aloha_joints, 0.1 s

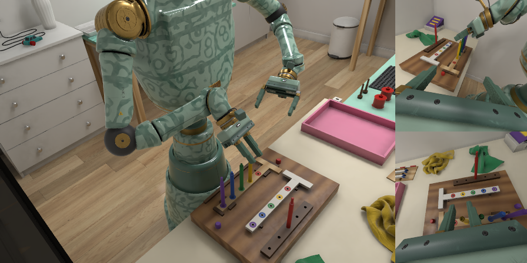R joints 25 32 -69 123 20 -99 -79, 393 -99 934, 71 5 -70, 7 -100 0, 27. L joints 0 57 -39 116 120 -35 106, 302 129 946, 22 -89 -39, -97 -24 0, 110. Torso joints 435. Base. Camera 799 -661 1588, -59 51 -62, 70 71 -9
[-0.008, 0.991, -0.680, 2.027, 2.092, -0.614, 1.858, 1.00, 0.438, 0.558, -1.209, 2.144, 0.345, -1.736, -1.378, 0.24, 0.435, 0.000, 0.000, 0.000]

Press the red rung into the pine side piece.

[-0.007, 0.991, -0.681, 2.027, 2.090, -0.614, 1.859, 1.00, 0.523, 0.620, -1.160, 2.132, 0.439, -1.658, -1.453, 0.27, 0.435, 0.000, 0.000, 0.000]
